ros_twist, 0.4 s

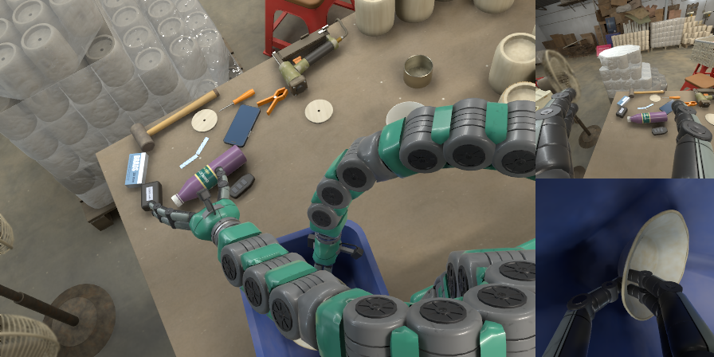R 285 426 85, -30 27 -91, -71 57 41, 0, tips 0 -7 145, 12 8 146, -12 8 146. L 444 612 455, 91 30 -29, 25 -95 -20, 126, tips 0 75 145, 12 -74 147, -12 -74 147. Camera -109 469 1332, 50 -1 -87, -36 -91 -20

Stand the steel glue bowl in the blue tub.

right_twist: {linear: {x: 0.000, y: 0.000, z: -0.063}, angular: {x: 0.00, y: 0.00, z: 0.00}}
right_gripper: {position: 0.000}
right_thumb: {thumb_x: 0.000, thumb_y: 0.000, thumb_z: 0.000}
right_index: {index_x: 0.000, index_y: 0.000, index_z: 0.000}
right_middle: {middle_x: 0.000, middle_y: 0.000, middle_z: 0.000}
left_twist: {linear: {x: 0.000, y: 0.000, z: 0.000}, angular: {x: 0.00, y: 0.00, z: 0.00}}
left_gripper: {position: 0.126}
left_thumb: {thumb_x: 0.000, thumb_y: 0.000, thumb_z: 0.000}
left_index: {index_x: 0.000, index_y: 0.000, index_z: 0.000}
left_middle: {middle_x: 0.000, middle_y: 0.000, middle_z: 0.000}
